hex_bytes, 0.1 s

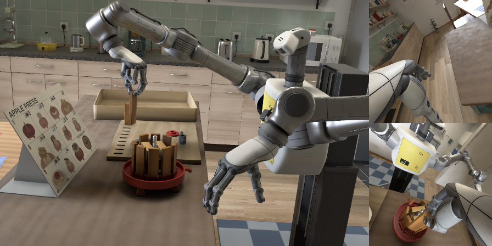R -148 314 1289, 2 100 -1, 92 -3 -38, 6, tips 17 39 134, 26 60 136, 8 61 135, -11 47 60. L 131 414 770, 0 100 0, 92 0 38, 104, tips 9 10 133, 25 -112 135, 6 -113 135, -11 -113 131. Camera 625, 2 31 95, 100 -6 0

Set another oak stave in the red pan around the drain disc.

79C83989980C8177ADFFF8008008008008008008008008008008008007FB7FE804800800800000800800800800800800800800800800800800
